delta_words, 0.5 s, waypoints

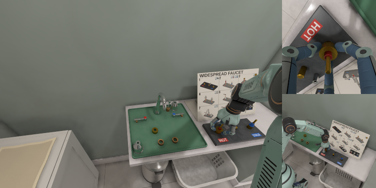R 431 555 377, 0 100 0, -38 0 93, 28, tips 0 -24 146, 19 10 146, -18 10 145. Base. Camera 604, 0 63 78, 100 0 0

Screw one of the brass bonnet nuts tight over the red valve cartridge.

R left 1 up 1 cw 61 close 15t500519491i474486484m523487486 B500500500
